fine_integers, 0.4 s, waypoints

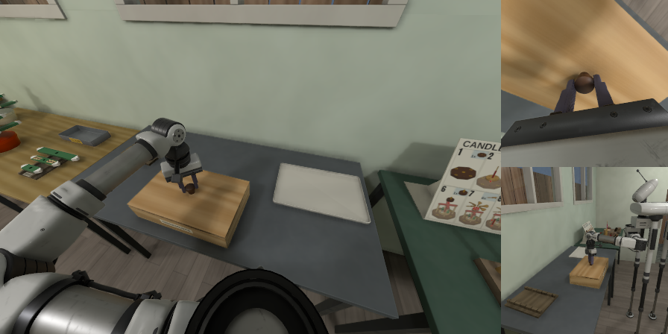R 611 251 116, -1 1 -100, -52 85 1, 32. Base. Camera 252 6 581, 71 5 -70, 8 -100 0
61093,25083,11586,8450,-30152,-147,3232,0,0,0

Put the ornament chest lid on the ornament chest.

61063,25111,11094,8442,-30153,-140,0,0,-12,2
